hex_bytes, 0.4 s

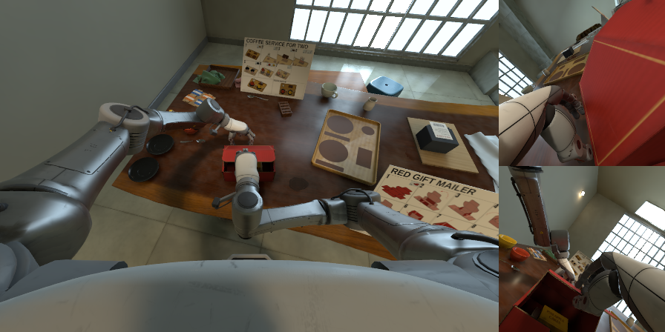R -22 538 355, 0 82 57, 0 -57 82, 13, tips 16 37 135, 25 68 135, 7 64 135, -11 43 71. L -36 678 557, 7 99 -7, -99 6 -14, 59, tips 12 -13 134, 26 -88 135, 7 -89 135, -11 -43 71. Base. Head 0 57. Camera 755, 0 84 54, 100 0 0

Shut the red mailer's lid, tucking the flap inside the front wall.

800800800800800800F5180B8577FD8008008008008008008008008008008008008008008006F0800800800800800800800800800800800800800800800800800
